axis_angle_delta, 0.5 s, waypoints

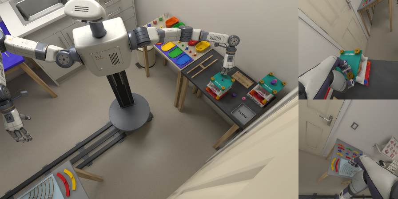R 390 -488 405, 0 0 -100, 100 0 0, 96, tips 15 -12 123, 21 106 124, 4 106 125, -13 107 122, -28 104 102. L 265 752 164, 0 1 -100, -89 45 0, 17, tips 19 -30 125, 24 -63 126, 6 -60 125, -10 -42 57, -22 -42 51. Base. Camera 891 60 1276, -46 9 -88, 30 95 -6

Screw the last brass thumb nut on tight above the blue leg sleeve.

right position: 0.1 0.1 0.0
left position: 0.0 -0.1 0.0; rotation: 0.00 0.01 1.00 7.5; gripper: 2.3; thumb: 0.0 0.4 0.0; index: 0.0 -0.4 0.0; middle: 0.0 -0.4 0.0; ring: 0.0 0.1 0.0; little: 0.1 0.1 0.0
base: 0.0 0.0 0.0
